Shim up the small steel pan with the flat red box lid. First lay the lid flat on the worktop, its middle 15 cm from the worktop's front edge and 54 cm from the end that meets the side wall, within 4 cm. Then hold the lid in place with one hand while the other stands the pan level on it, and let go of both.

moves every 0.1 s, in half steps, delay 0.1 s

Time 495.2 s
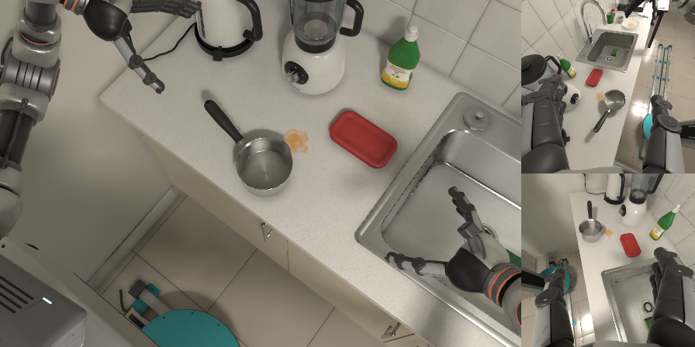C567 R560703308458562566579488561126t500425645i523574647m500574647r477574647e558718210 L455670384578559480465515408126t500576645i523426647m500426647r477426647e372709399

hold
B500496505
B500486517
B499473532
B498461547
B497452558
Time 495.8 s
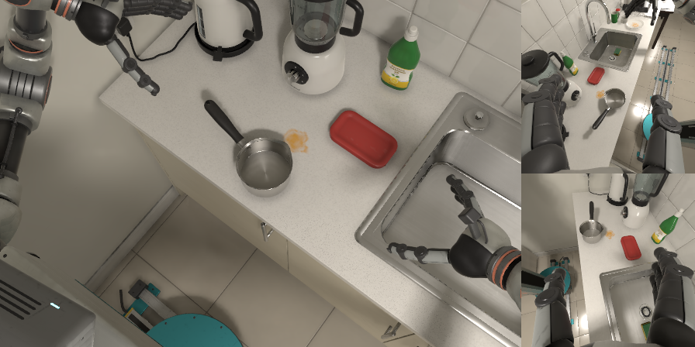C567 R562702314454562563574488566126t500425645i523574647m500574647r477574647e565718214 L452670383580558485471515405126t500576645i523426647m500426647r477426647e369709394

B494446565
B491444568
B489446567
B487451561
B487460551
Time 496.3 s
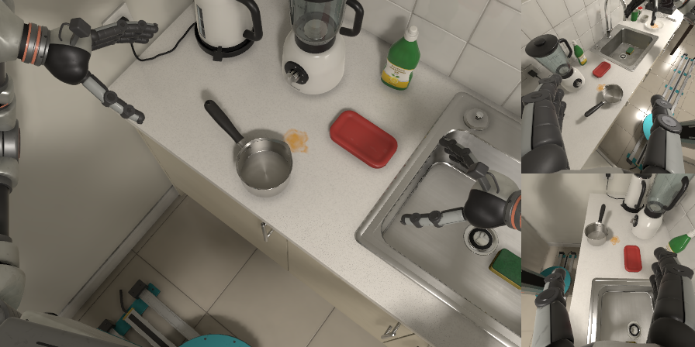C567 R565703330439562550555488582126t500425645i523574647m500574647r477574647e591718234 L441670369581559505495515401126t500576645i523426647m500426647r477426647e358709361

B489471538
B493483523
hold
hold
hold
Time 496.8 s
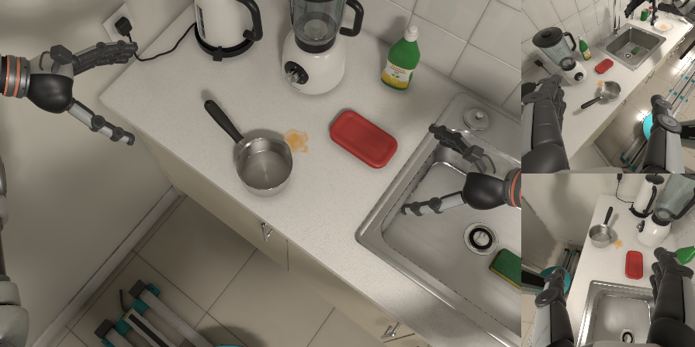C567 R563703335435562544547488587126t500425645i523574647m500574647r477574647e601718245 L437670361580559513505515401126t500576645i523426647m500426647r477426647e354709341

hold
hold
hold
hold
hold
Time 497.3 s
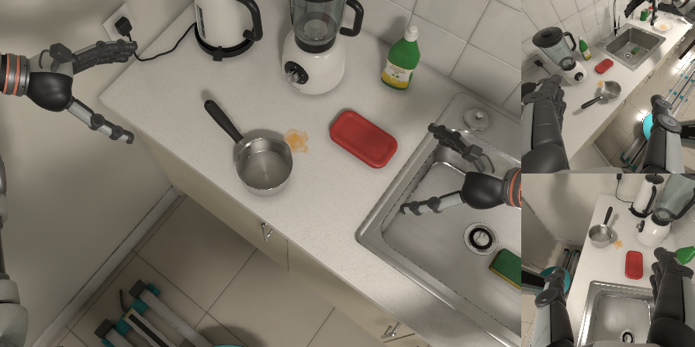C567 R563703335435562544547488587126t500425645i523574647m500574647r477574647e601718245 L437670361580559513505515401126t500576645i523426647m500426647r477426647e354709342

hold
hold
Ri500501500r500501500
Ri500507497r500507497
Ri500516492r500516492
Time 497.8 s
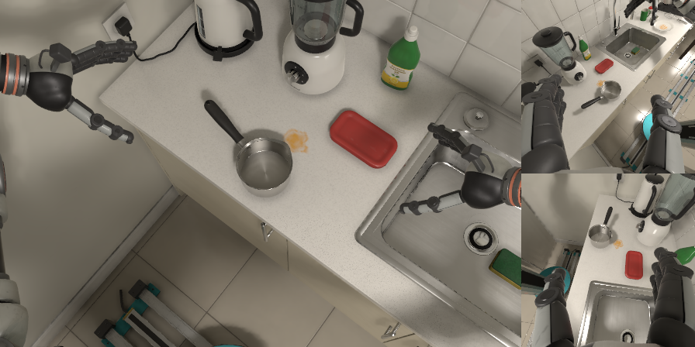C567 R563703335435562544547488587126t500425645i523575647m500574647r477575647e601718245 L437670362580559513505515401126t500576645i523426647m500426647r477426647e354709342

Ri500518490r500518490
Ri500520487r500520487
Ri500514490r500514490
Ri500510492r500510492
hold
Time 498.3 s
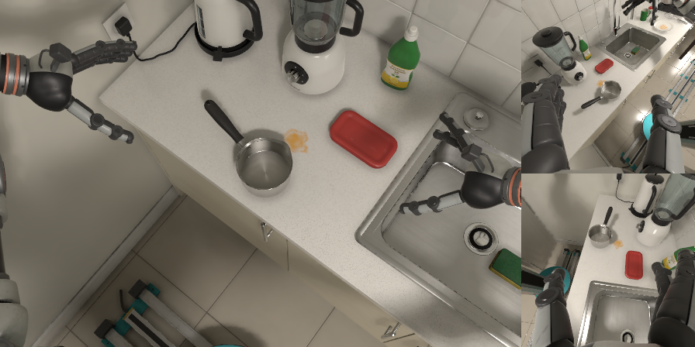C567 R563703335435562544547488587126t500424645i523599632m500574647r477599632e601718245 L436670362580559513505515401126t500576645i523426647m500426647r477426647e354709342

hold
R498514511498502499500t500504500m500496500 L508516507497500500500t500496500i500504500m500504500r500504500
R496530523497502497500t500505500m500495500 L517532514495498503500t500490500i500510500m500510500r500510500
R496546539495504496500 L526552525490498505500t500488500i500512500m500512500r500512500
R495562551494506495500t500505501i500499501m500492502r500499501 L535570533486498507500t500490500i500511500m500511500r500511500
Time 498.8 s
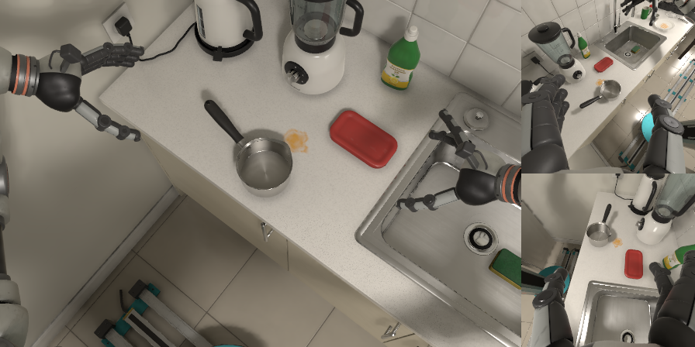C567 R562707339436563543548489587123t500428645i523602629m500569647r477602629e601719246 L439674363579560512506512401118t500569645i523433647m500433647r477433647e354711342

R492572559494506495500t500501500i500501500m500500499r500501500 L541582538485496508500t500492500i500511500m500511500r500511500
R491576563492508493500t500503501i500499501m500494501r500499501 L543586539485496508500t500493500i500511500m500511500r500511500
R491576563494508492500t500499499i500501500m500503499r500501500 L541586538484496507500t500494500i500511500m500511500r500511500
R489576562494508492500 L543584536484496507500t500494500i500510500m500510500r500510500
R489578562494508492500 L543586539485494508500t500493499i500504500m500504500r500504500
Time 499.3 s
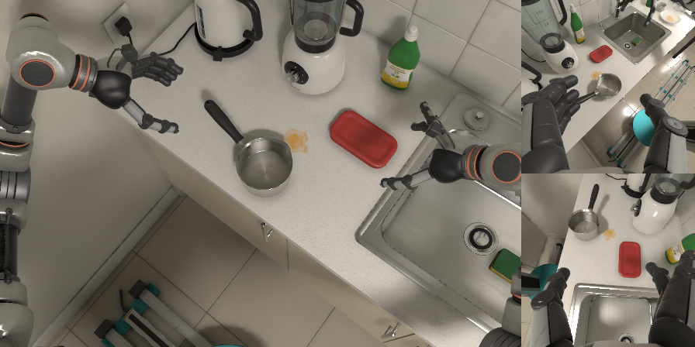C567 R560727355442570542553492585117t500431646i523601631m500566647r477601631e596725256 L450698374574567504508497400090t500558646i523450647m500450647r477450647e360720342

R491578563494508492500 L543586539485494508500t500492499i500504500m500504500r500504500e537532500
R492578564492508493500 L543586539485496508500i500500499m500500499r500500499
R491578563492508493500 L544586538485496508500t500497501i500505500m500505500r500505500
R491578563494508492500 L544586538486496507500t500499500i500501500m500501500r500501500
R491576563495508490500 L541586538486494507500t500498500
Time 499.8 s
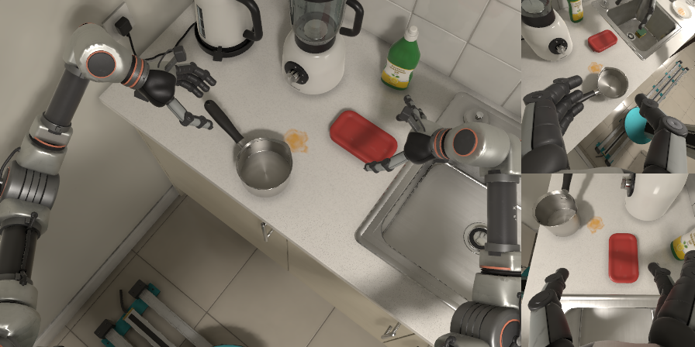C567 R558749373449576540558495582121t500430645i523603629m500568647r477603629e588730268 L462722384569573496512483402078t500551645i523455647m500455647r477455647e370727342

R492572562494508492500 L541586538485494508500t500491500i500504500m500504500r500504500
R493566554494508492500 L543584539485496508500t500498500i500499500m500499500r500499500
R495550543495506493500 L541582538486496507500t500496500i500501500m500501500r500501500
R497534529498504496500 L538576533488494508500t500501500i500498500m500498500r500498500
R498518514500504497500 L529556525492496506500
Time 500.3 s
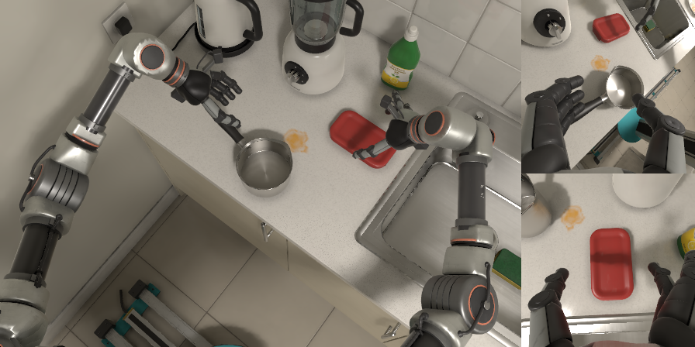C567 R556767387456581538561496579121t500430645i523603629m500568647r477603629e578731282 L473745395564576487517469406072t500546645i523456647m500456647r477456647e384730343

R500508506 L520536517495498503500
R500502503 L511520509
L505508507
L502502504500498500500
hold
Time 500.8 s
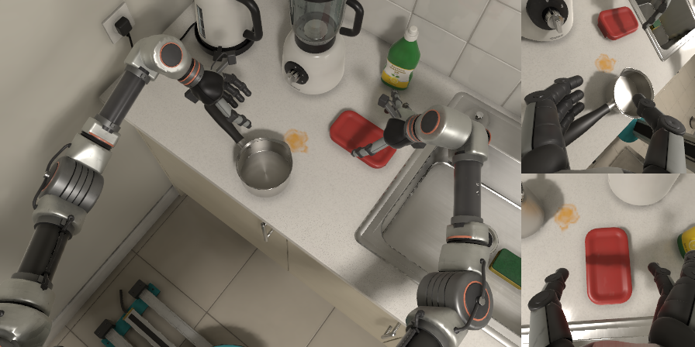C567 R555768388457582539563496578121t500430645i523603629m500568647r477603629e576732284 L477753398562577484519466408073t500547645i523455647m500455647r477455647e392728343

hold
R496512502 L500516500
R492528506 L500536500
R488542511 L497550500
R488548511 L490552497502502501500
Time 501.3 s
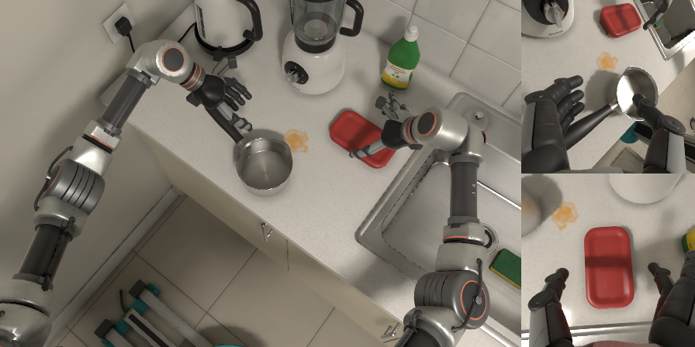C567 R554772389457582539562496578121t500430645i523603629m500568647r477603629e575733284 L477758398562577485520466408073t500547645i523455647m500455647r477455647e392730343

R491546508 L470534482502504501500
R495538506 L452510467500506500500e449538488
R497530500 L444502457500508500500
R498524499 L447500452500510500500
R500514500 L453500447497510500500
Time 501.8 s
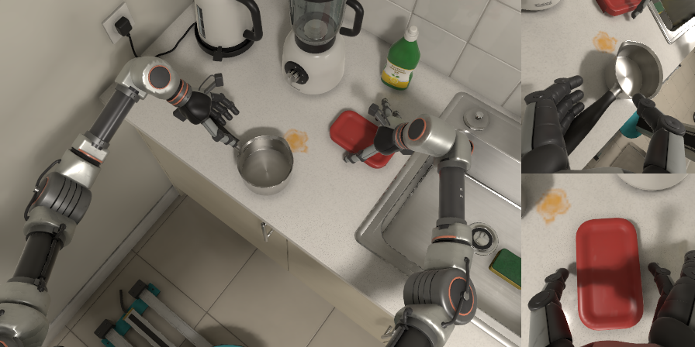C567 R552783391457582539563496578121t500430645i523603629m500568647r477603629e571737285 L467764390561577483515467407073t500547645i523455647m500455647r477455647e382739339

L459500444497510500500
L464498440498510499500
L470498437498510499500
L476500439497510500500
R500500500498500499500 L482500447499508502500
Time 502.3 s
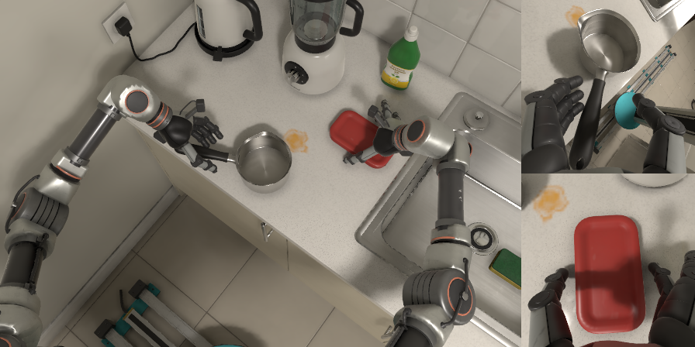C567 R552784391457582539563496578121t500430645i523603629m500568647r477603629e571738285 L457764374559577477507467406073t500547645i523455647m500455647r477455647e367747334

L491500474499506502500
L497500497
L500500506498502499500
L500500503
hold
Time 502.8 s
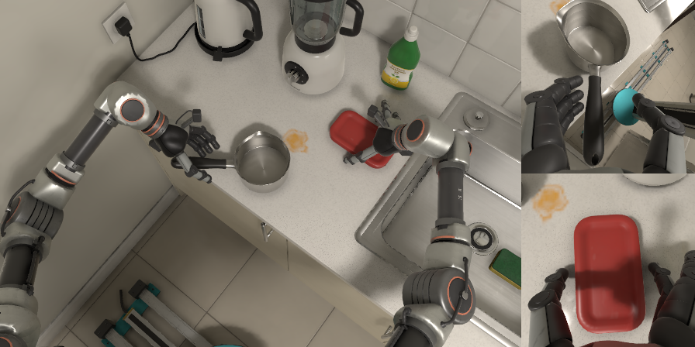C567 R553784391458582538563496578121t500430645i523603629m500568647r477603629e571738286 L455764370558577475504466406073t500547645i523455647m500455647r477455647e363748332

hold
Rt500507500m500495500 L504500501506500500500t500496500i500505500m500505500r500505500
Rt500513500m500489500 L507502504511498499500
Rt500512500m500489500 L513504506517496499500i500505500m500505500r500505500
Rt500509500m500489500 L519506506523494498500t500496500i500505500m500505500r500505500e498512493
Rt500505500m500496500 L523506507527494497500t500496500i500505500m500505500r500505500
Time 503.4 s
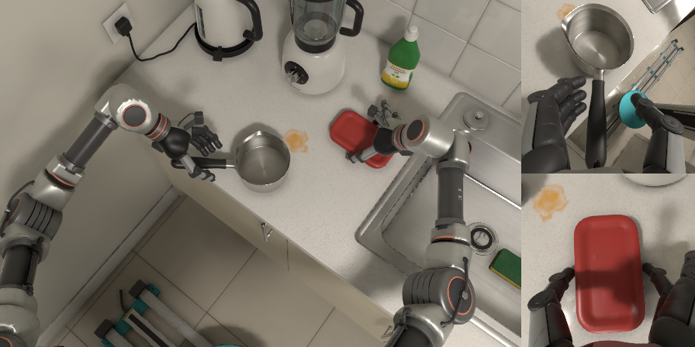C567 R552784391458582538563496578099t500441645i523603629m500558647r477603629e571738286 L457765371559579484506476403066t500543645i523460647m500460647r477459647e363748332

Rt500505500m500496500 L523506507530494496500t500496500i500505500m500505500r500505500
Rt500496500i500499501m500496500r500499501 L520506507527494497500t500495500i500505500m500505500r500505500
Rt500500502i500496504m500489501r500496504 L518510507524496497500t500495500i500505500m500505500r500505500
Rt500505502i500494505m500482501r500494505 L509522505517496499500t500495500i500505500m500505500r500505500
Rt500509502i500494505m500485501r500494505 L499534502508498499500t500495500i500505500m500505500r500505500
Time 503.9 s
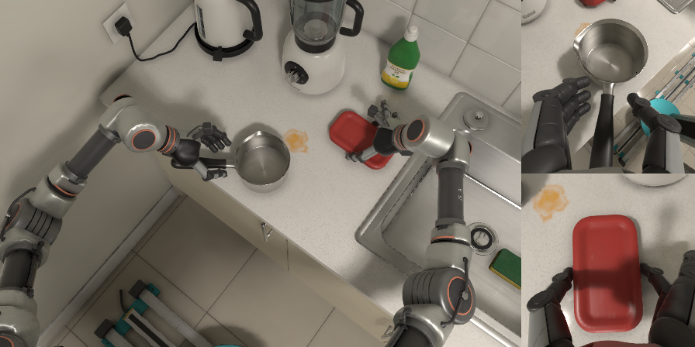C567 R553784391458582538563496578095t500440646i523601630m500552647r477601630e571738286 L463767373561579506510500400053t500538645i523467647m500467647r477467647e361751329

Rt500515500i500494505m500484499r500494505 L492540501t500495500i500505500m500505500r500505500
Ri500494505r500494505 L490540499t500494500i500505500m500505500r500505500
Ri500493505m500484499r500493505 L490536499t500494500i500505500m500505500r500505500
Rt500512500i500494504m500481499r500494504 L494528500t500494500i500505500m500505500r500505500
L497516500t500494500i500505500m500505500r500505500
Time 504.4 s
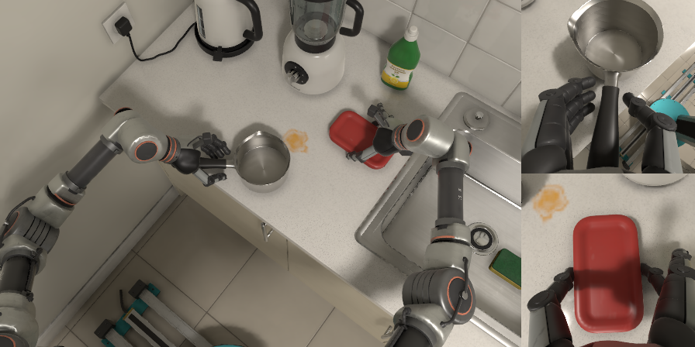C567 R552784391458582538563496578092t500443645i523591638m500553647r477591638e571738286 L461777373562578508510502401039t500531646i523474647m500474647r477474647e358755326

Rt500511501i500495503r500495503 Lt500494500i500505500m500505500r500505500
L500500500t500494500i500505500m500505500r500505500
Rt500511501i500495503r500495503 Lt500494500i500505500m500505500r500505500
Lt500494500i500505500m500505500r500505500
Lt500494500i500505500m500505500r500505500
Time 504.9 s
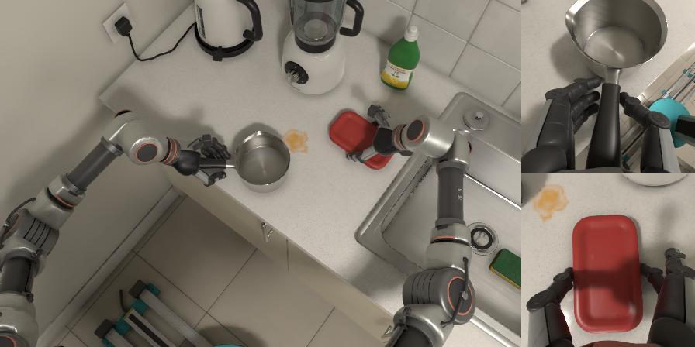C567 R552784391458582538563496578092t500442645i523585642m500552647r477585642e571738286 L461779373562578508510502401023t500522645i523481647m500481647r477481647e358756325

Lt500494500i500505500m500505500r500505500
Lt500494500i500505500m500505500r500505500
Ri500498501r500498501 Lt500494500i500505500m500505500r500505500
Lt500494500i500501500m500505500r500505500
Lt500494500m500506500r500506500
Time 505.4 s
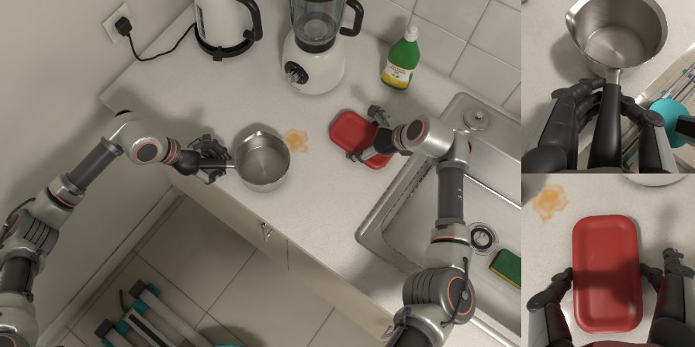C567 R553784391458582538563496578092t500442645i523583643m500552647r477584643e571738286 L461779373562578508510502401008t500514645i523487647m500488647r477488647e358756325

Lt500494500m500506500r500506500
Lt500499500m500506500r500506500
Lt500497498i500504498m500501499r500501499
Lt500494497i500507498m500501499r500501499
Rt500513501i500499500m500483500r500498501 Lt500490496i500508498m500502498r500502498
R500498500 L500498500t500491496i500508498m500503498
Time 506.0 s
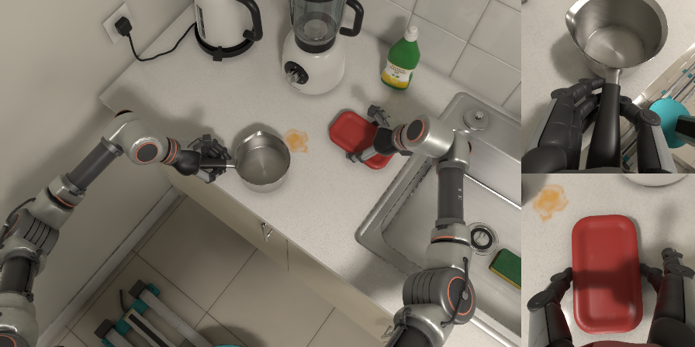C567 R553784391458582538563496578092t500441645i523582644m500551647r477584643e571738286 L461779373562578508511502401000t500510645i523487647m500494646r477494646e358756325

R497482500 L500486500t500491496i500509497m500504498r500503499
R491464498i500497501r500498501 L500474500r500502499
R477452493 L498468499t500492496i500509496m500505498r500502499
R459452486 L498466499
R442468482 L496464502
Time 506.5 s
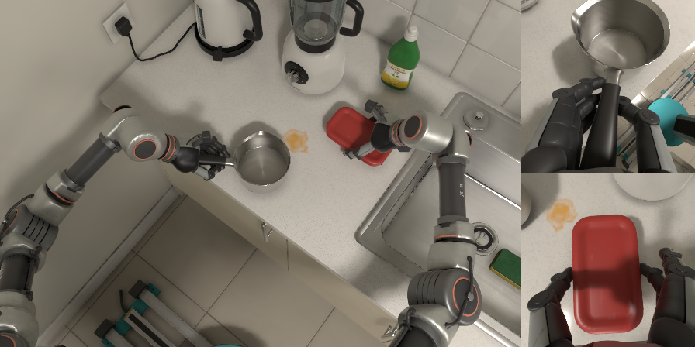C567 R549776390458582539563496578092t500442645i523579644m500552647r477582644e573736285 L461774373561579508510502401000t500508644i523487647m500494646r477497644e358754326

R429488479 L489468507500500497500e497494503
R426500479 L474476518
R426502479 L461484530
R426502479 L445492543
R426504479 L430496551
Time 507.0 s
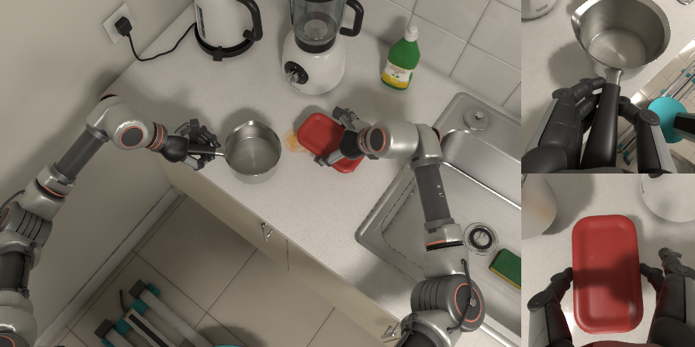C567 R530774384458582539563495578092t500442645i523579645m500552647r477582644e574738282 L454768378561579508510502401000t500508644i523488647m500494646r477498644e356751328

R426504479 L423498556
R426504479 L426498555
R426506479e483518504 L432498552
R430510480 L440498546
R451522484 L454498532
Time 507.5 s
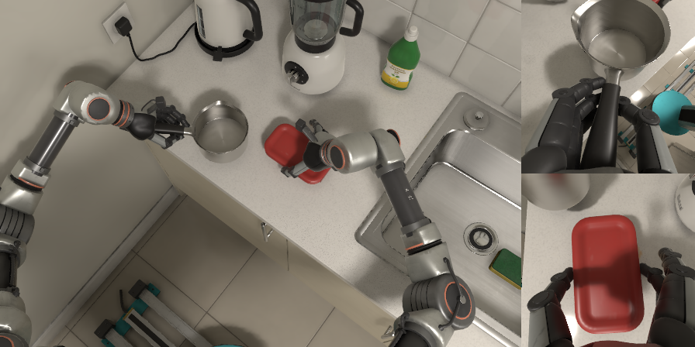C567 R509776378458582539563496578091t500442645i523579645m500551647r477582644e571742283 L434768393561579508510502401000t500508644i523488647m500494646r477498644e349747327

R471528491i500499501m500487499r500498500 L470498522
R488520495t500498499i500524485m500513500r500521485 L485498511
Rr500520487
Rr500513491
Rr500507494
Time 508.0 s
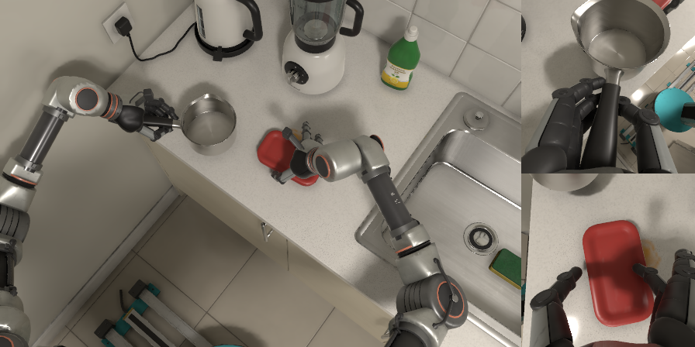C567 R504780377458582538563496578080t500450646i523598633m500547647r477598633e569745283 L429768397561579508510502401000t500508644i523488647m500494646r477498644e347745327

Rt500494500m500507500
R502500501500496500500t500489500i500501499m500511500
R505498504500494500500t500484500m500515500
R505496507500492500500t500487500m500514500
R505496507502492501500t500491500
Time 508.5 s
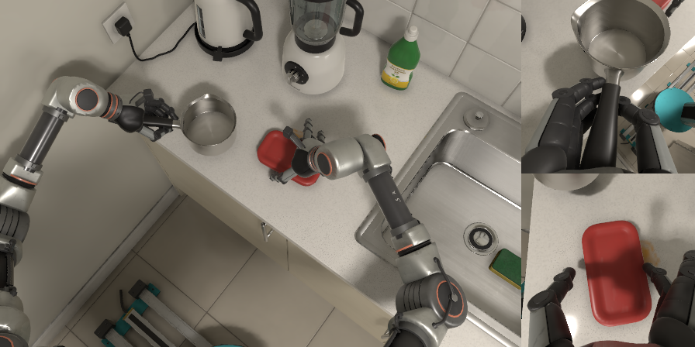C567 R504780377457582537560496580107t500438646i523602629m500562647r477602629e569744283 L429768397561579508511502401000t500508644i523488647m500494646r477498644e347745327

R506498505502492501500t500493500
R506498505500492500500 Lt500493497i500510496
R506498505500492500500t500498500
R505498504500492500500
R502502504500494500500
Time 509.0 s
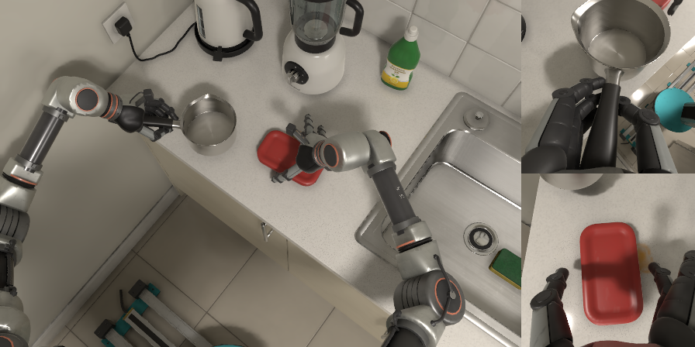C567 R506780379453582534554496584122t500429645i523602629m500569647r477602629e568744284 L429768397561579508511502401000t500508644i523488647m500494646r477498644e347745327

R502506504
R502512501
R501516498
R501518498
R500516500
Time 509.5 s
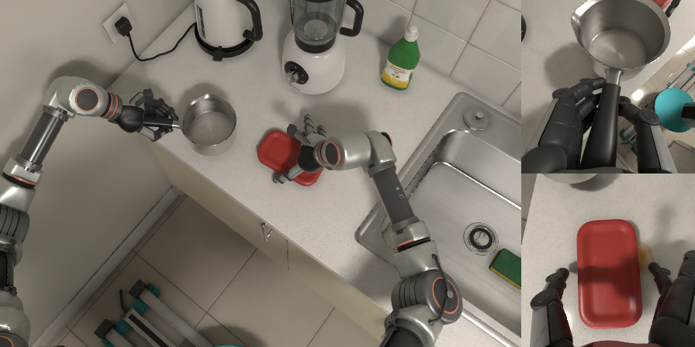C567 R506782380453582533552496585122t500430645i523602629m500569647r477602629e567744285 L429768397561579508511502401000t500508644i523488647m500494646r477498644e347745327

R498510499
R498506499
R501502498
hold
hold
